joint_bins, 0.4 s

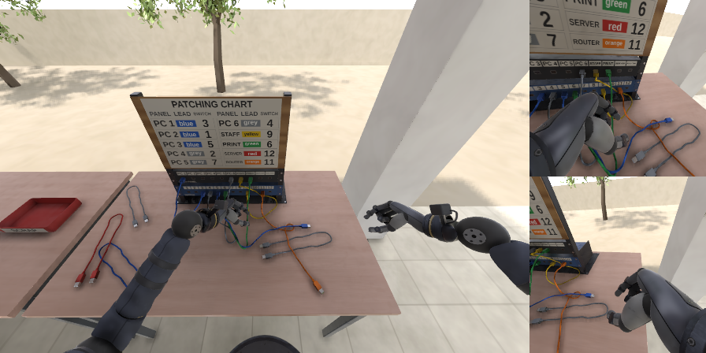R joints -31 69 21 118 86 -38 32, 450 -333 993, 9 64 -77, 99 -14 0, 18, tips 15 24 124, 15 70 125, 7 43 74, -10 40 66, -21 39 60. L joints 11 23 -22 118 32 -63 52, 504 65 942, 5 -67 -74, -100 -7 0, 17, tips 15 -24 124, 15 -69 126, 6 -44 74, -10 -41 66, -21 -39 60. Torso joints 753. Base. Head 0 42. Camera 134 0 1472, 74 0 -67, 0 -100 0

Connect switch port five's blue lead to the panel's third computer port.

128 128 128 128 128 128 129 47 128 128 128 128 128 128 128 128 128 128 128 128 128 128 128 150 93 90 88 94 142 143 46 128 128 128 128 128 128 128 128 128 128 128 128 128 128 128 128 128 128 128 128 128
